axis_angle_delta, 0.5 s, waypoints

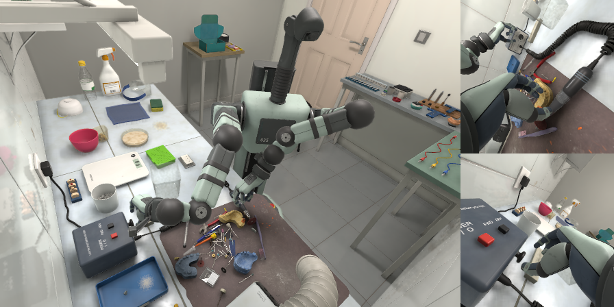R 471 -489 79, -5 -36 -93, -83 -51 24, 23, tips 13 14 104, 12 64 105, 5 37 62, -8 34 55. L 380 -139 59, 14 7 -99, -41 91 0, 30, tips 13 -18 105, 20 -61 105, 5 -60 105, -8 -34 56. Base. Camera 942 -295 728, -77 12 -62, 6 99 11

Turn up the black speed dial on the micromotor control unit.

right position: 0.1 -1.4 -3.1; rotation: 0.61 0.70 -0.37 7.0; gripper: 2.3; thumb: 0.0 0.0 0.0; index: 0.0 0.1 0.0; middle: 0.0 0.0 0.0; ring: 0.0 0.0 0.0
left position: -0.1 0.0 0.0; gripper: 3.0; thumb: 0.0 0.0 0.0; index: 0.0 0.1 0.0; middle: 0.0 0.0 0.0; ring: 0.0 0.0 0.1
base: 0.0 0.0 0.0
